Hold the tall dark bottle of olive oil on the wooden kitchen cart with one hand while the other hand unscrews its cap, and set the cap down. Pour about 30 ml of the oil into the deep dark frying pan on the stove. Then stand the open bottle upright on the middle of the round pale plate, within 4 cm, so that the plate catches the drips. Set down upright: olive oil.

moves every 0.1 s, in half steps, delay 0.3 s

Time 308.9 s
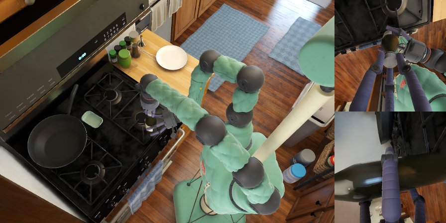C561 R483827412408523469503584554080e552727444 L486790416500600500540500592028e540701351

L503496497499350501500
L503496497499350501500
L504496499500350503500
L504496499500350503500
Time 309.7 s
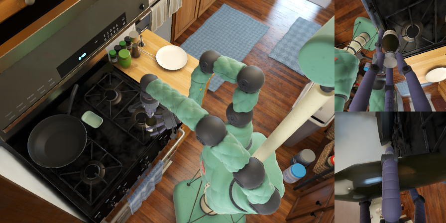C561 R483827412407523472504584553080e551727443 L486789416500600500406500534028e540701351

L503496497499350501500
R504496499501498501500 L503496497499350501500
L503496497499350501500
L503496497500350500500
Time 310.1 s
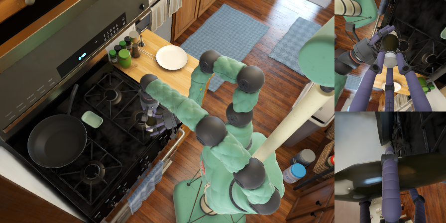C561 R483827412407523472504584553080e551727444 L486789416500600500411501455028e540701351

L503494497500350500500
R503494497 L503494497499348499500
L503494497499348499500
L503494497499348499500
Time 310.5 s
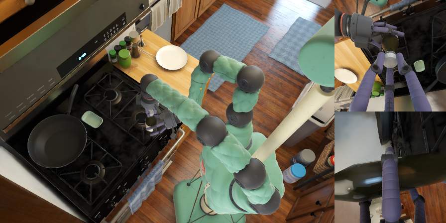C561 R483827412407523471504584554080e551727444 L486789416500600501471501404028e540702351

L503496497500350500500
L503496497500350500500
L503496497500350500500
L503496497500350500500
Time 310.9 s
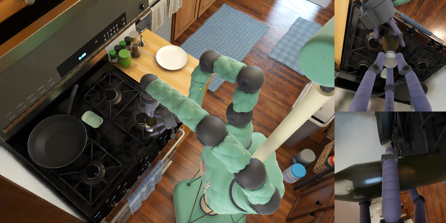C561 R483827412407523471504584554080e551727444 L486789416500600500541500409028e540702351

L504494499500350500500
L504496499500352500500
L504496499500372500500
L503494497500398500500
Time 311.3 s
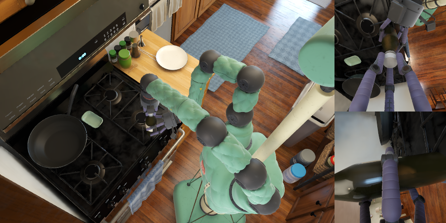C561 R483827412407523471504584554080e551727444 L486789416500600500594500467028e541702351

L503486497500434500500
L503478497
L503468497
L503460497
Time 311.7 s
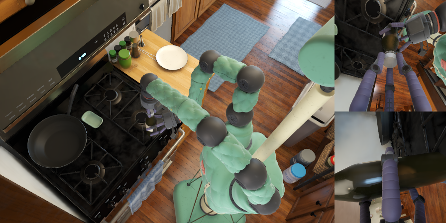C561 R483827412407523471504584554080e551727444 L486789416500600500595500532028e541703351

L503462497
L504466499
L504478499
hold
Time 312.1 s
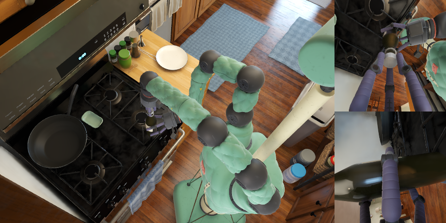C561 R483827412407523471504584554080e551727444 L486784416500600500591500542028e541701351

hold
hold
L491498489
L478500479
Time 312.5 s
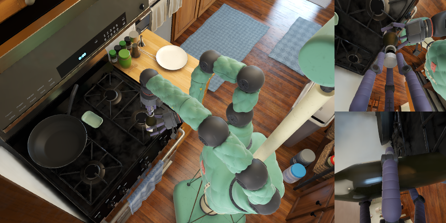C561 R483827412407523471504584554080e551727444 L486781416500600500591500542028e542700350

L457506461
L438510446
L420520433
L408532425501500501500
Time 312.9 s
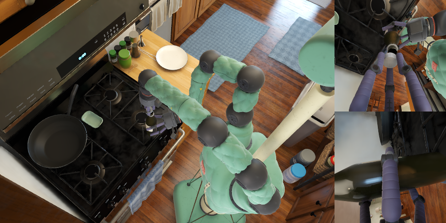C561 R483827412407523471504584554080e551727444 L484781414500600500591500542028e541701350

L407552424
L413570426
L425590436
L438606446
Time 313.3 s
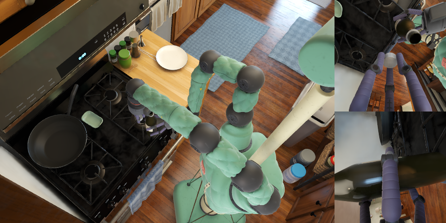C561 R483827412407523471504584554080e551727444 L472785405501600500591499542028e535704346

L456620460
L470628471
L481634482
L488636486
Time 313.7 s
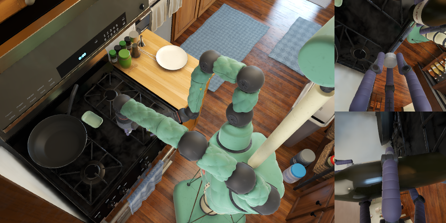C561 R483827412407523471504584554080e552727444 L459802394501600500591499542028e525715342

L493638490
L493636490
L494630492
L497622492
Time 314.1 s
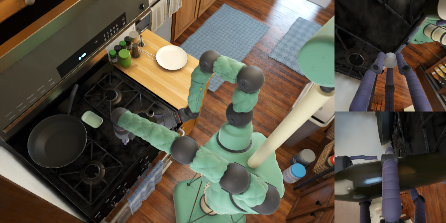C561 R483827412407523471504584554080e552727444 L456821392501600500591500542028e521724343

L500610494
L501596496
L503574497
L501554499
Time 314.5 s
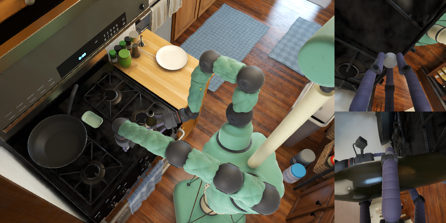C561 R483827412407523471504584554080e552727444 L454842391501600500591499542028e517738345

L503530497
L504514499
hold
hold
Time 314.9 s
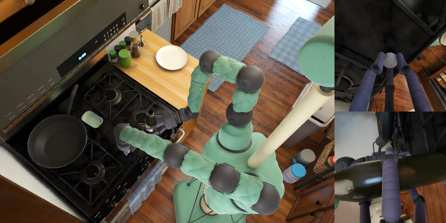C561 R483827412407523471504584554080e552727444 L454854391500600500591500542028e515748346

hold
hold
L501506499
L501516499
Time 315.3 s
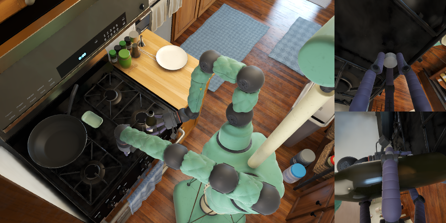C561 R483827412407523471504584554080e552727444 L454856391500600500591500542028e515749346

L503526497
L503530497
L503528497
L503526497500500500523
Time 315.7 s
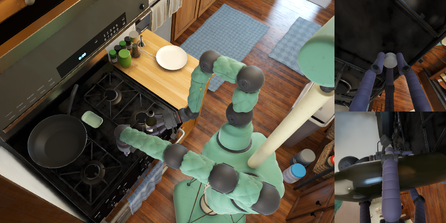C561 R483827412407523471504584554080e552727444 L454857391500600500591500542028e515750346

hold
L503508497
hold
hold
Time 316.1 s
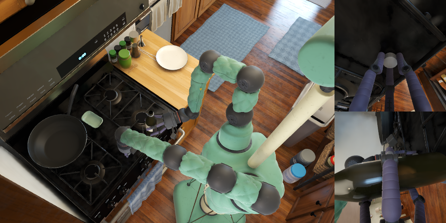C561 R483827412407523471504584554080e552727444 L454862391500600500591500542028e515755347

hold
L503498497
hold
hold
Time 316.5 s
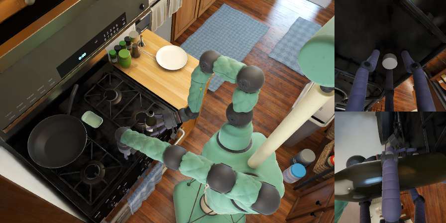C561 R483827412407523471504584554080e552727444 L454863391500600500591500542051e515756347

hold
L503496497
L504484496
L506466494
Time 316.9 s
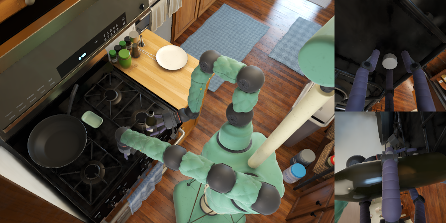C561 R483827412407523471504584554080e552727444 L454863391500600500591500542051e515756347

L507436490
L511412486501500501500
L518390476501500504500
L528380463502500510500
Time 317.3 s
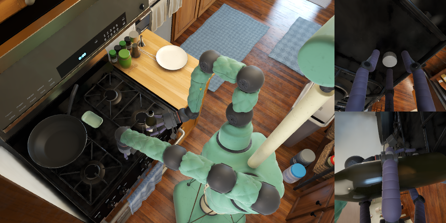C561 R483827412407523471504584554080e552727444 L454860390500600500591500542051e515752346

L539384446503500514500
L547394431503500520500
R493492493499500499500 L555406420505500524500
R480486486497500497500 L561416411505500527500
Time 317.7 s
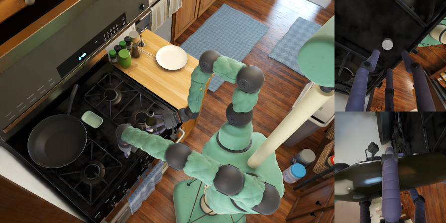C561 R483827412407522471503584554080e552727444 L457843386496600501591504542051e518733340

R464480479494498497500 L560428416506500525500
R456478474493498496500 L553440426506500523500
R451476472491498494500 L544448437505500518500e566446438
R449476470490498493500 L542454443503500517500e578470442
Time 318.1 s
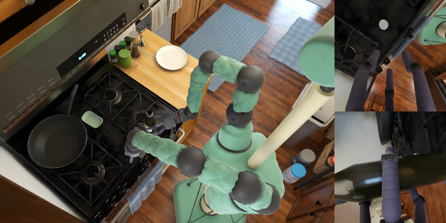C561 R481826411407523471504585553080e551727443 L465831375483599503590514542051e526717330

R443474467489498495500 L540454444503500517500e591488443
R439472463486496495500 L542454443503500517500e601496442
R434470461486496495500 L540454441505498518500e602500443
R429470459483496492500 L542454440505500518500e605504443
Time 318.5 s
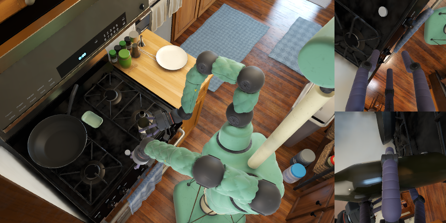C561 R472823406408524468507588548080e547724439 L472822364472596506588523542051e541706317

R424472457483496492500 L541452437503500520500e608502443
R422472454480496489500 L543450436503500520500e612500442
R420472453480496489500 L546448433505500521500e611500443
R416472452476494488500 L547446431505500521500e617500443
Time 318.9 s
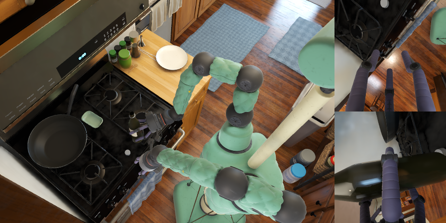C561 R462820401410525464508591541080e543722436 L478816356463593508585530543051e554706310

R412472450476494488500 L548444430506498523500
R403472445472494486500 L548444430505498524500
R392472439469492483500 L548444430505500524500
R380472434463492481500 L544450437503500520500
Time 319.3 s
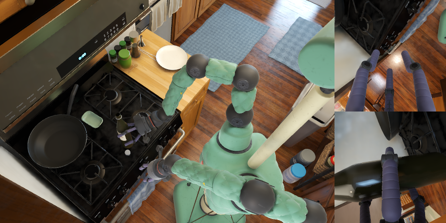C561 R449816393413526459513594530080e537721433 L484808346453588511581539544051e572706301

R375474431460492478500 L535460450503500514500
R375478431457494475500 L522472466502500510500
R376484433457496475500 L512482481
R383492437457496472500
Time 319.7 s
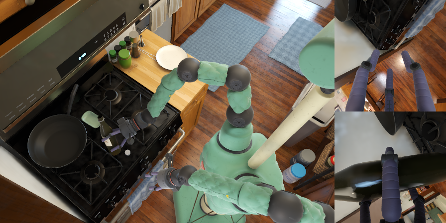C561 R431813384417525451521597513080e527722429 L491800335442581513576547545051e591706293

R389498439459498471500
R396502444457498470500
R402506446459500468500
R412510450460502469500
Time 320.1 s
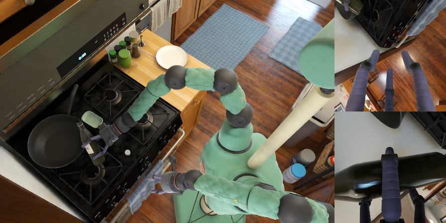C561 R409811372423524441537592489080e512730422 L493798332440579513574549545051e598705290

R422512457466502472500
R439510466471502478500
R456506477479502482500
R474502486
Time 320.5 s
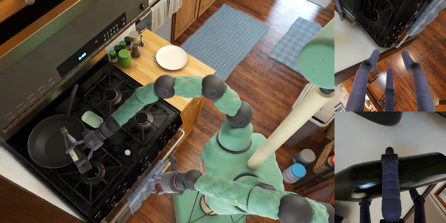C561 R396813365426523437550582472080e504737418 L493798332440579513574549545051e598705290

R487498493493500493500
hold
hold
hold
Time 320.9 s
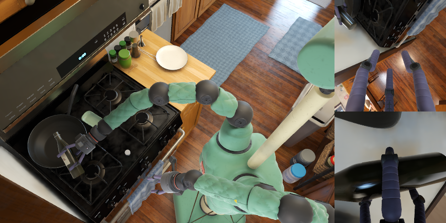C561 R388815361428523435557573463080e499744414 L493798332440579513574549545051e598705290

hold
hold
hold
hold
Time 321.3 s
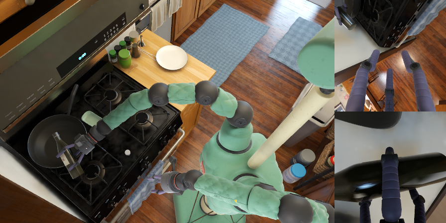C561 R388815361428523434558572462080e498745413 L493797332440579513574549545051e598705290

L504498501
hold
hold
hold
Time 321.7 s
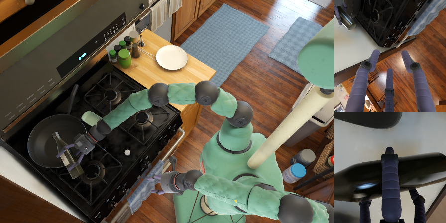C561 R388815361428523434558572462080e498745414 L493797332440579513574549545051e598705290

R503494500497502500500
R503494500486504489500
R503494500473508476500
R503496500461512465500
R503496500456514457500
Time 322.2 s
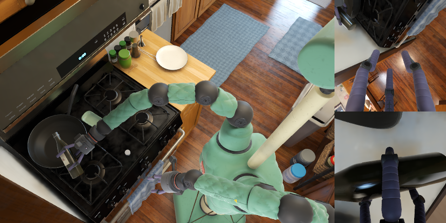C561 R388815361428523434558572461080e498745414 L493798332440579513574549545051e598705290

R504496499457514458500
R503494500463512464500
R504496499474508475500
hold
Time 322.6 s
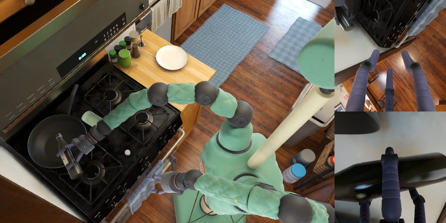C561 R387815361428522434567547443080e497745414 L493798332440579513574549545051e598705290

hold
hold
hold
hold
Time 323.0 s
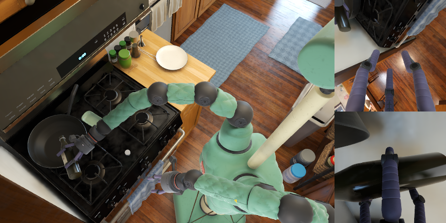C561 R388815361428523434569533436080e497744414 L493798332440579513574549545051e598705290

hold
hold
hold
hold
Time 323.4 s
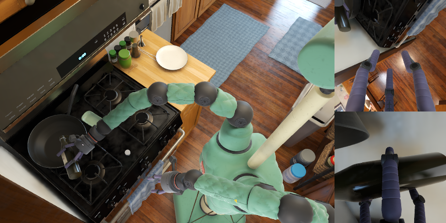C561 R388815361428523434569532436080e497744414 L493798332440579513574549545051e598705290

hold
hold
hold
R504494499503500503500
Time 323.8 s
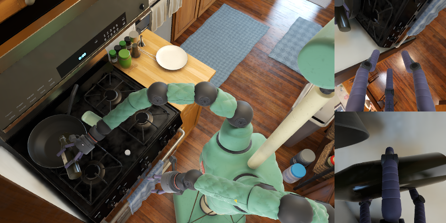C561 R388815361428523434569533436080e497744414 L493798332440579513574549545051e598705290

R504494499513496513500
R504494499526492525500
R503494500542486540500
R503494500553484549500
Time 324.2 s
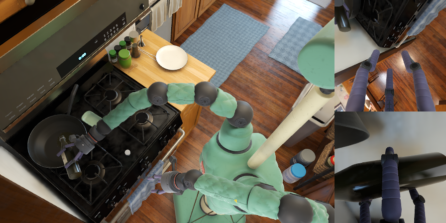C561 R388815361428523434569535437080e497744414 L493798332440579513574549545051e598705290

R503494500559482554500
R503494500560482556500
R503494500557482553500
R503494500550484546500
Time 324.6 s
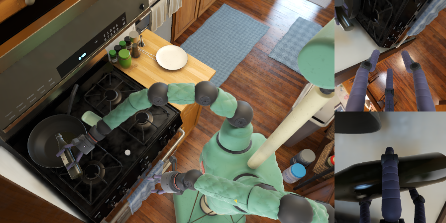C561 R388815361428523434562564455080e498745414 L493798332440579513574549545051e598705290

R504496499534490531500
R504494499519494518500
hold
hold
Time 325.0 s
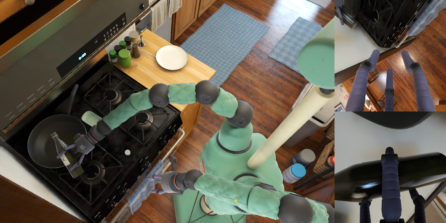C561 R388815361428523434547586479080e499746413 L493798332440579513574549545051e598705290

hold
hold
hold
hold
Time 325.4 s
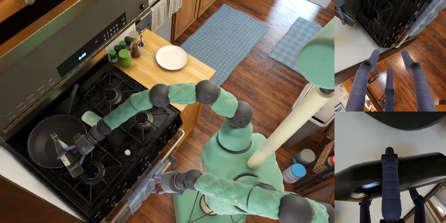C561 R388815361428522434542589484080e499746413 L493798332440579513574549545051e598705290

hold
hold
hold
hold
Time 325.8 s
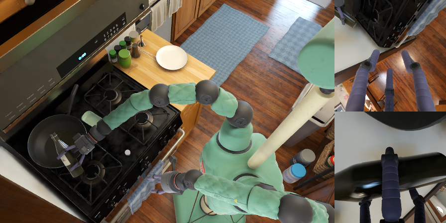C561 R388815361428522434542589484080e499746413 L493798332440579513574549545051e598705290

hold
hold
hold
hold
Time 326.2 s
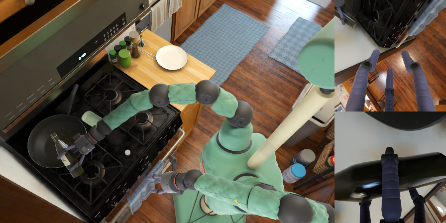C561 R388815361428522434542589484080e499746413 L493798332440579513574549545051e598705290

hold
hold
hold
hold
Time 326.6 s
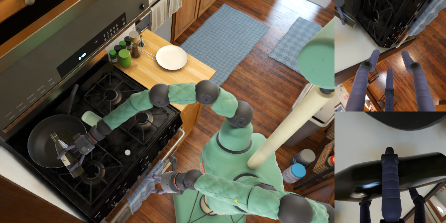C561 R388815361428522434542589484080e499746413 L493798332440579513574549545051e598705290

hold
hold
hold
hold
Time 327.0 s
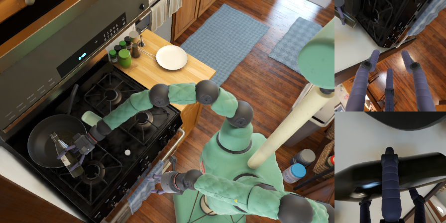C561 R388815361428522434542589484080e499746413 L493798332440579513574549545051e598705290

hold
hold
hold
hold
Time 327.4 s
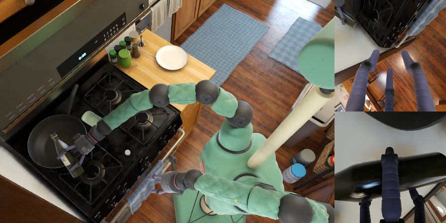C561 R388815361428522434542589484080e499746413 L493798332440579513574549545051e598705290

hold
hold
hold
hold
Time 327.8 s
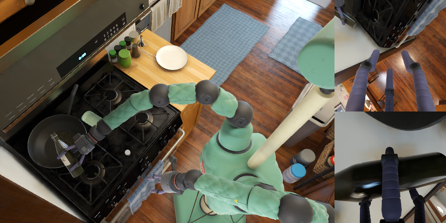C561 R388815361428522434542589484080e499746413 L493798332440579513574549545051e598705290

hold
hold
hold
hold
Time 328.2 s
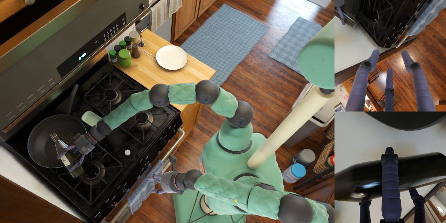C561 R388815361428522434542589484080e499746413 L493798332440579513574549545051e598705290

hold
hold
hold
hold
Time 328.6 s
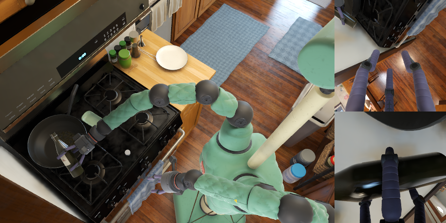C561 R388815361428522434542589484080e499746413 L493798332440579513574549545051e598705290

hold
hold
hold
hold
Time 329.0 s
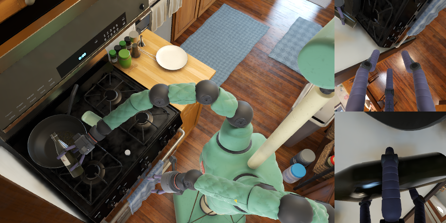C561 R388815361428522434542589484080e499746413 L493798332440579513574549545051e598705290

hold
hold
hold
hold
